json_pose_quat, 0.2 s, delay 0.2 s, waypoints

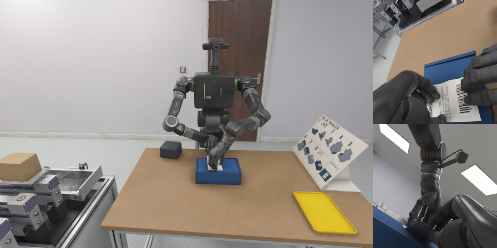R 475 -15 109, 91 -3 -40, 40 -1 91, 0, tips 14 41 124, 21 53 125, 4 54 125, -12 52 121, -28 51 109. L 547 -4 97, -9 9 -99, -42 90 12, 29, tips 15 -24 124, 21 -68 126, 4 -68 125, -13 -70 121, -27 -72 109. Base. Camera 1514 -89 727, -92 -7 -37, -7 100 -3
{"right": {"position": [0.475, -0.015, 0.109], "rotation": [0.393, 0.602, 0.583, 0.379], "gripper": 0.000, "thumb": [0.014, 0.041, 0.124], "index": [0.021, 0.053, 0.125], "middle": [0.004, 0.054, 0.125], "ring": [-0.012, 0.052, 0.121], "little": [-0.028, 0.051, 0.109]}, "left": {"position": [0.547, -0.004, 0.097], "rotation": [0.036, 0.219, -0.974, -0.054], "gripper": 0.029, "thumb": [0.015, -0.024, 0.124], "index": [0.021, -0.068, 0.126], "middle": [0.004, -0.068, 0.125], "ring": [-0.013, -0.070, 0.121], "little": [-0.027, -0.072, 0.109]}, "base": [0.000, 0.000, 0.000]}

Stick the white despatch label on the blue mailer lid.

{"right": {"position": [0.474, -0.015, 0.108], "rotation": [0.393, 0.604, 0.582, 0.378], "thumb": [0.014, 0.046, 0.122], "index": [0.021, 0.049, 0.123], "middle": [0.004, 0.052, 0.124], "ring": [-0.013, 0.051, 0.122], "little": [-0.028, 0.052, 0.109]}, "left": {"position": [0.545, -0.003, 0.090], "rotation": [0.042, 0.219, -0.973, -0.063], "gripper": 0.035, "thumb": [0.015, -0.024, 0.125], "index": [0.021, -0.071, 0.127], "middle": [0.004, -0.076, 0.127], "ring": [-0.013, -0.069, 0.122], "little": [-0.027, -0.071, 0.109]}, "base": [0.001, 0.000, 0.000]}
